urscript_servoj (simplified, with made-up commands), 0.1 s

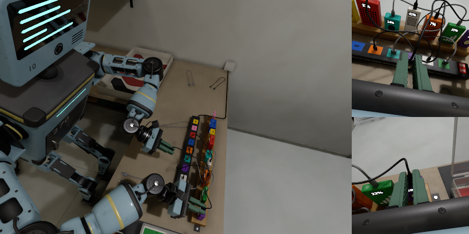R joints 108 34 -94 86 12 -54 -95, 748 -188 111, 92 -2 -39, -1 -100 2, 9. L joints 123 13 -108 109 26 -88 -72, 580 4 130, 88 1 -47, 0 -100 -1, 9. Torso joints 380. Base. Camera 633 -376 767, -9 67 -73, 97 24 9
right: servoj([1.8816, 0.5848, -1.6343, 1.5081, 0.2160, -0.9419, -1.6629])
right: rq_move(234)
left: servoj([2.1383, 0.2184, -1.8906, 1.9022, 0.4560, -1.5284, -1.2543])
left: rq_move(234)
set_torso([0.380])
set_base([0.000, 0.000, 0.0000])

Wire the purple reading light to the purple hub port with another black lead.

right: servoj([1.8904, 0.5781, -1.6412, 1.4774, 0.3191, -0.9181, -1.7083])
right: rq_move(254)
left: servoj([2.1381, 0.2182, -1.8903, 1.8975, 0.4568, -1.5245, -1.2565])
left: rq_move(254)
set_base([0.000, 0.000, -0.0001])
